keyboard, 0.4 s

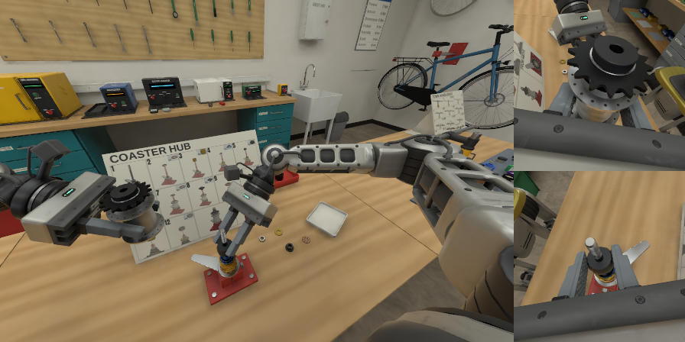R -65 327 212, -51 64 -57, -75 0 67, 31. L -197 236 204, 93 37 5, 6 0 -100, 48. Base. Camera 471, 0 56 83, 100 0 0

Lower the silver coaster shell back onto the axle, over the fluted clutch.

R> f21 x14 L> x10
